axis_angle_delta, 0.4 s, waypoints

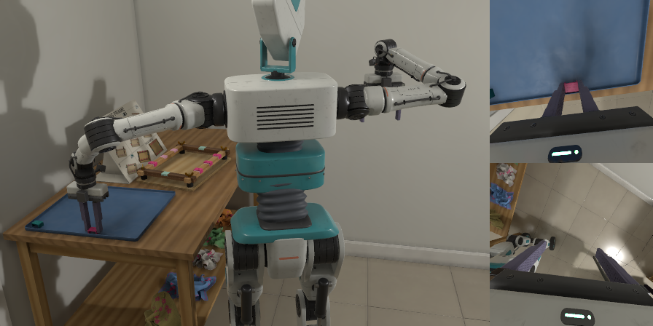R 310 -429 1077, 0 0 -100, 0 -100 0, 128. L 137 641 787, 1 0 -100, -33 -95 -1, 33. Base. Camera -1405 240 1623, 92 -8 -38, -10 -99 -3

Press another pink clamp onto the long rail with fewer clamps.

right position: 0.0 0.0 0.0
left position: 3.4 -0.5 4.9; rotation: 0.13 0.02 0.99 0.6; gripper: 0.0
base: 0.0 0.0 0.0
